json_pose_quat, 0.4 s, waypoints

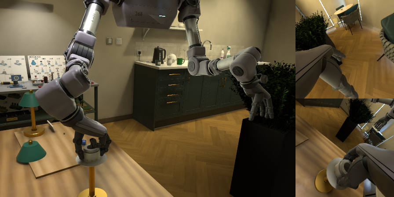R 459 -368 942, 0 -1 -100, -20 98 -1, 44, tips 15 18 124, 23 76 125, 5 77 125, -11 40 63, -27 38 57. L 535 281 1017, 19 -4 -98, 8 -100 6, 96, tips 15 12 123, 26 -105 124, 5 -106 125, -16 -106 122, -40 -102 103. Base. Camera 1093 -501 1303, -86 43 -27, 43 90 5
{"right": {"position": [0.459, -0.368, 0.942], "rotation": [0.000, 0.101, -0.995, 0.004], "gripper": 0.044, "thumb": [0.015, 0.018, 0.124], "index": [0.023, 0.076, 0.125], "middle": [0.005, 0.077, 0.125], "ring": [-0.011, 0.040, 0.063], "little": [-0.027, 0.038, 0.057]}, "left": {"position": [0.535, 0.281, 1.017], "rotation": [0.024, 0.994, 0.044, 0.093], "gripper": 0.096, "thumb": [0.015, 0.012, 0.123], "index": [0.026, -0.105, 0.124], "middle": [0.005, -0.106, 0.125], "ring": [-0.016, -0.106, 0.122], "little": [-0.040, -0.102, 0.103]}, "base": [0.000, 0.000, 0.000]}

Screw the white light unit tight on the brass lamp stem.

{"right": {"position": [0.459, -0.366, 0.939], "rotation": [0.000, -0.307, -0.952, 0.001], "gripper": 0.029, "thumb": [0.017, 0.040, 0.119], "index": [0.022, 0.065, 0.124], "middle": [0.005, 0.065, 0.122], "ring": [-0.011, 0.041, 0.058], "little": [-0.027, 0.038, 0.054]}, "left": {"position": [0.534, 0.282, 1.016], "rotation": [0.023, 0.994, 0.044, 0.093]}}
